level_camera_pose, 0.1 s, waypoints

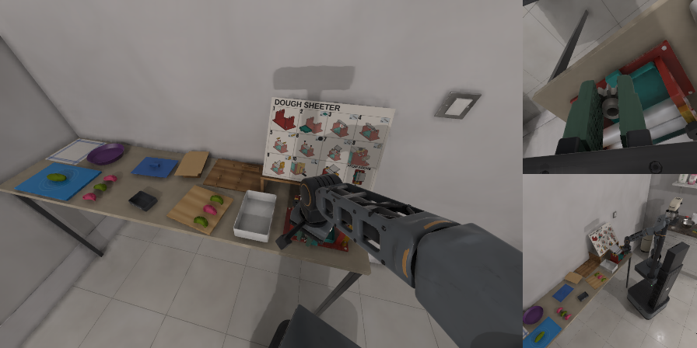R 125 492 261, 0 100 0, -77 0 64, 16. Base. Head 33 44. Camera 669, 0 69 72, 100 0 0
R531623315500600500423500564016 B500500500 E500500

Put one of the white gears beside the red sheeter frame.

R524628319500600500423500564000 E497500
